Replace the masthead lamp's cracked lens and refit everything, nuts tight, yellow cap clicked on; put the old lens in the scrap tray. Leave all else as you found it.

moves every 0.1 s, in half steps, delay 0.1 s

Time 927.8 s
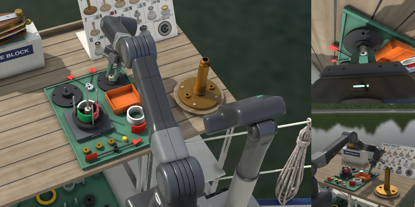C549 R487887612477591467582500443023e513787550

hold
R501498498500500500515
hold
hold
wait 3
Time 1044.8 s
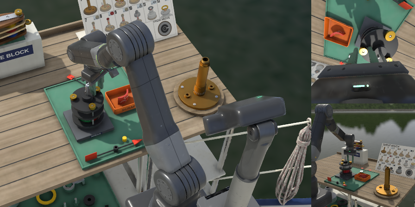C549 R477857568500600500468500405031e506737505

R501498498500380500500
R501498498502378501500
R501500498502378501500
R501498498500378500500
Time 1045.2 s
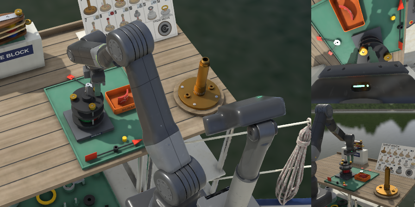C549 R477857568500600500554501416031e506737505

R501498498501378498500
R501498498500380500500
R501498498500380500500
R503500499500378500500
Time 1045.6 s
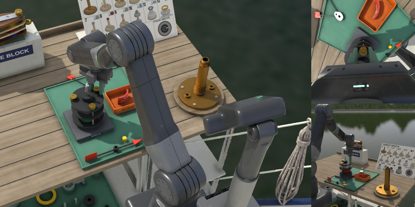C549 R477857568500600500598500479031e506737505

R501500498501378498500
R501498498501380498500
R501498498500380500500
R503498499500378500500
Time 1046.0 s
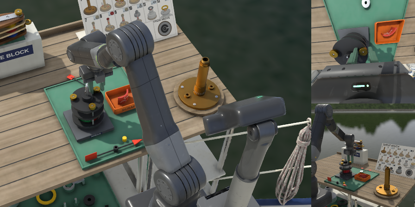C549 R477857568500600500570500571031e506737505

R503498499500378500500
R501498498500378500500
R501498498500380500500
R501500498502380501500
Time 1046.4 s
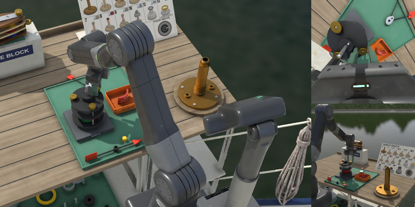C549 R477857568500600500488500599031e506737505

R501500498502378501500
R501498498501378498500
R501498498501378498500
R501498498500378500500
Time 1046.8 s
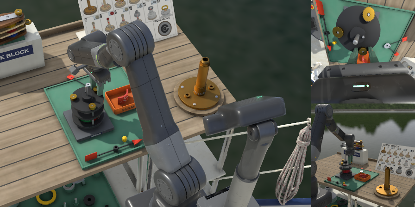C549 R477857568500600500421500561031e506737505

R501498498500380500500
R501498498502380501500
R501500498502386501469
R503498499500428500500
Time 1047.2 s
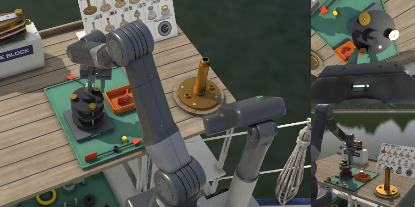C549 R477857568500600500405500468031e506737505

R503498499500474500500
hold
hold
hold
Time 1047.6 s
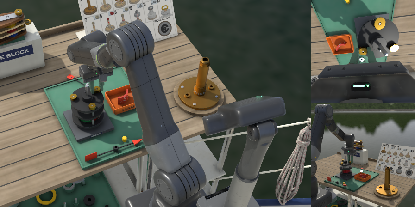C549 R477857568500600500410500457023e506737505

R501500498500508500500
R501500498500550500500
R501500498500596500500
R501500498500616500500
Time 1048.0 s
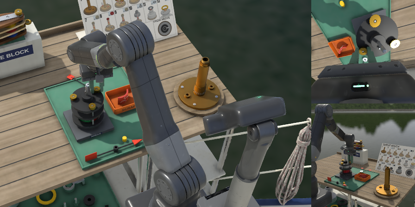C549 R477857568500600500400500502023e506737505

R501500498500620500500
R501500498499622502500
R501500498499622502500
R501500498499622502500
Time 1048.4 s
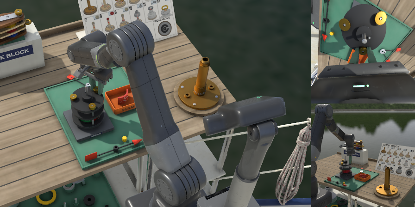C549 R477857568500600500431500572023e506737505

R499500497500620500500
R498500499500620500500
R498500499499622502500
R500500500499622502500
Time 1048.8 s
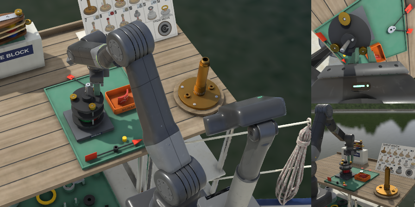C549 R477857568500600500513500599023e506737505

R500500500500622500500
R500500500500622500500
R500500500502622501500
R500500500502620501500
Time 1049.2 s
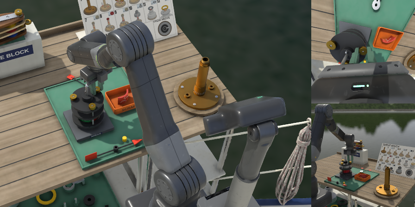C549 R477857568500600500586500551023e506737505

R500500500502620501500
R500500500502622501500
R502500501501622503500
R502500501501622503500
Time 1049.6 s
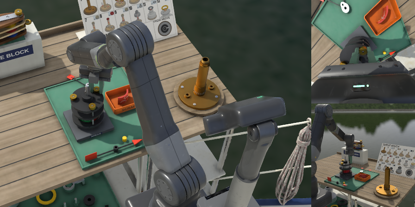C549 R477857568500600500589500455023e506737505

R502500501502622501500
R502500501500622500500
R502500501500620500500
R503500499502620501500
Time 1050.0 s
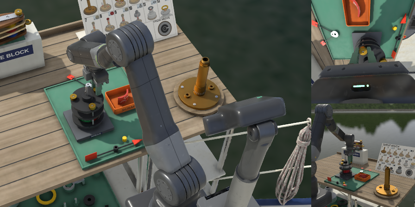C549 R476857568500600500520500402023e506737505

R503500499502622501500
R503500499500622500500
R503500499500614500500
R503500499500572500500
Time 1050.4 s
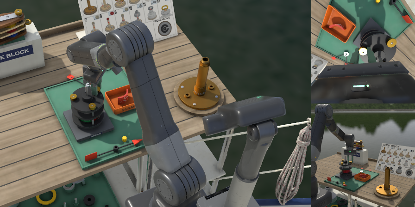C549 R477857568500600500441500420023e506737505

R503500499500526500500
hold
hold
R503500499500500500510
R503500499500500500508
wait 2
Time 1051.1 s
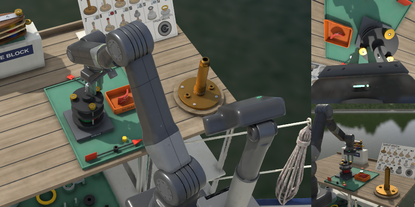C549 R477857568500600500437500422023e506737505

hold
R501498498
R499498497502474501500
R501498498502426501500
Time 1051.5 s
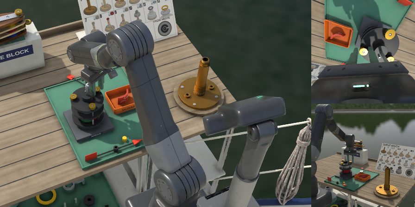C549 R477857568500600500443500418031e506737505

R501498498500392500500
R501498498500382500500
R501498498500380500500
R502498497500380500500
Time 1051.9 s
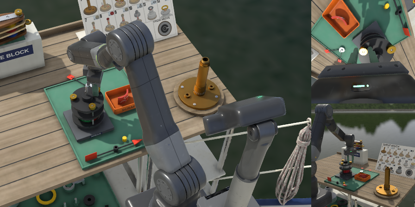C549 R477857568500600500522500403031e506737505

R501498498501380498500
R501498498501378498500
R501498498500378500500
R503500499500380500500
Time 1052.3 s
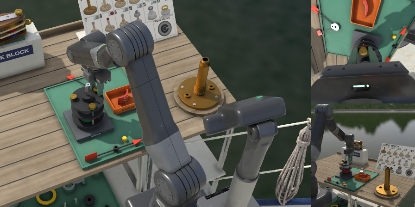C549 R477857568500600500585500447031e506737505

R503500499500408500469
R501498498500454500500
R501498498
hold
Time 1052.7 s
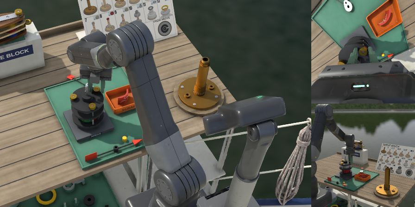C549 R477857568500600500600500498031e506737505

R501500498500500500500
hold
R501498498500526500500
R501498498500574500500
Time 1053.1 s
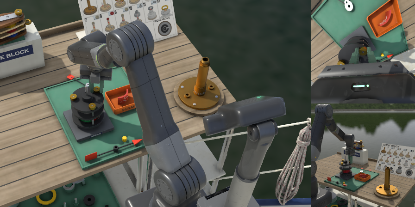C549 R477857568500600500600500496023e506737505

R501498498500608500500
R501498498500620500500
R501498498499620502500
R501498498499620502500
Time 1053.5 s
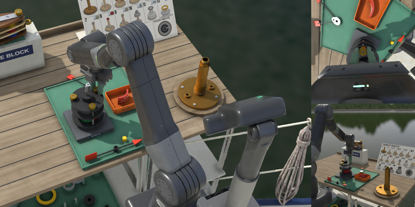C549 R477857568500600500568500427023e506737505

R501498498500622500500
R500498500500622500500
R500498500500622500500
R500498500502622501500
